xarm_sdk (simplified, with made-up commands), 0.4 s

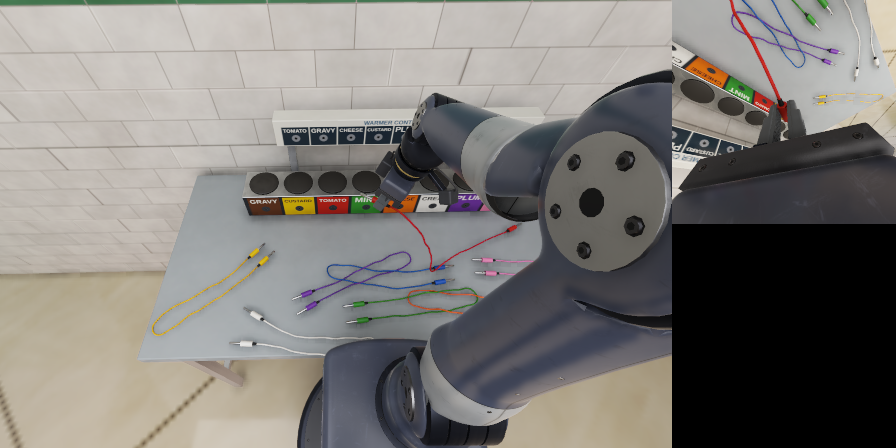R 411 59 1086, 15 26 -96, -87 49 0, 12. Base. Head 0 55. Camera 13 154 1571, 57 0 -82, 0 -100 0
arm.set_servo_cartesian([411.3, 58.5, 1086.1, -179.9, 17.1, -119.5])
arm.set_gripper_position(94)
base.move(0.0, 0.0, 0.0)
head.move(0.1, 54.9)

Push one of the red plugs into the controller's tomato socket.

arm.set_servo_cartesian([427.8, 179.0, 1077.3, -180.2, 17.3, -130.5])
arm.set_gripper_position(4)
base.move(0.0, -0.1, 0.0)
